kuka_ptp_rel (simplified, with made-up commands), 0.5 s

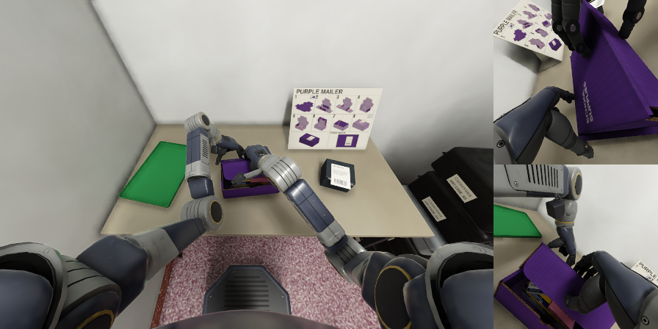R joints 25 25 -61 113 3 -73 26, 491 -14 964, 27 13 -95, 90 31 30, 48, tips 15 16 124, 21 78 125, 4 79 125, -12 76 122, -27 78 109. L joints -22 49 33 60 4 -93 -69, 587 79 881, -5 10 -99, -41 90 11, 96, tips 15 11 123, 23 -104 125, 6 -104 125, -10 -40 66, -21 -39 59. Torso joints 605. Base. Head 0 52. Camera 109 0 1459, 61 0 -79, 0 -100 0

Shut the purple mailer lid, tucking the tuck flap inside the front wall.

R: PTP_REL {A1 1.58, A2 -1.24, A3 -0.40, A4 -2.12, A5 0.29, A6 5.41, A7 -2.52}
R: GRIP(35.2)
R: SET_thumb({thumb_x 0.0, thumb_y 2.2, thumb_z 0.6})
R: SET_index({index_x 0.0, index_y -3.7, index_z -0.1})
R: SET_middle({middle_x 0.0, middle_y -4.0, middle_z 0.1})
R: SET_ring({ring_x 0.0, ring_y -2.7, ring_z 0.0})
R: SET_little({little_x 0.1, little_y -4.7, little_z 0.0})
L: SET_index({index_x 2.0, index_y -0.7, index_z 0.0})
